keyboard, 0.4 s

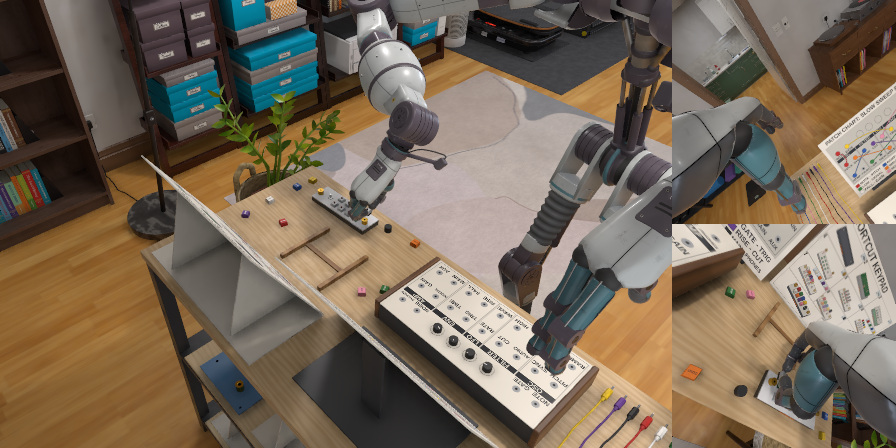R 64 866 1039, -10 94 32, -77 13 -63, 0, tips 24 43 133, 27 72 135, 9 55 79. L 262 453 369, 0 100 0, 86 0 52, 119, tips 22 14 152, 30 -130 154, 6 -130 154. Base. Camera 936, -1 66 75, 100 1 0

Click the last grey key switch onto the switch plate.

R> a23 f26 w21 e2
